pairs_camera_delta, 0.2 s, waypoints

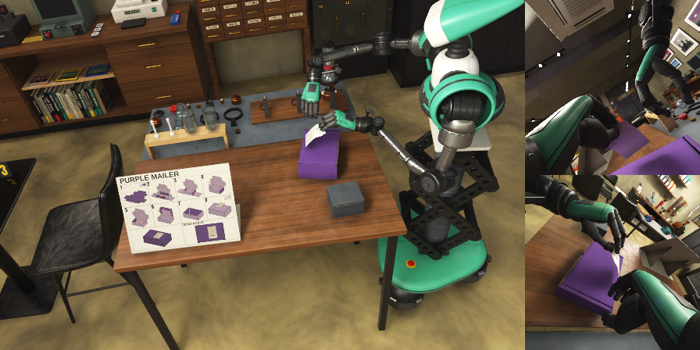R 236 -274 1908, 13 73 67, -29 68 -68, 30, tips 15 24 124, 21 69 125, 4 69 125, -13 70 122, -28 72 110. L 250 -207 1794, -78 34 52, 60 64 49, 0, tips 15 -42 124, 21 -53 125, 5 -52 125, -12 -48 121, -28 -50 109. Base. Camera 2069, -12 -73 -67

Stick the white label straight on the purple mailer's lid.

R: position x=-1 y=+3 z=-1 rotation rx=-0.2 ry=+0.5 rz=-0.1 grip=-1 thumb thumb_x=+0 thumb_y=-1 thumb_z=-1 index index_x=+0 index_y=+1 index_z=+1 middle middle_x=+0 middle_y=+0 middle_z=+0 ring ring_x=+0 ring_y=+0 ring_z=+0 little little_x=+0 little_y=+0 little_z=+0 | L: position x=+2 y=+7 z=+11 rotation rx=+0.1 ry=+0.5 rz=+0.6 thumb thumb_x=+1 thumb_y=-12 thumb_z=-4 index index_x=-1 index_y=+9 index_z=-4 middle middle_x=+0 middle_y=+6 middle_z=-3 ring ring_x=+0 ring_y=+0 ring_z=-1 little little_x=+0 little_y=-1 little_z=+0 | base forward=+0 left=+0 turn_left=+0.0
